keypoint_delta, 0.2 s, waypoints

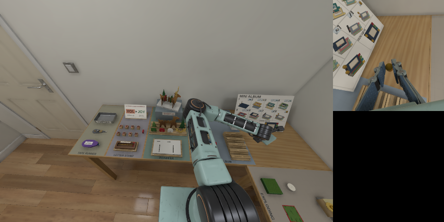R 649 653 396, 64 70 30, 41 1 -91, 21. Base. Camera 784, 0 71 71, 100 0 0

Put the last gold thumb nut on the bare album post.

R445502498506501489498500504
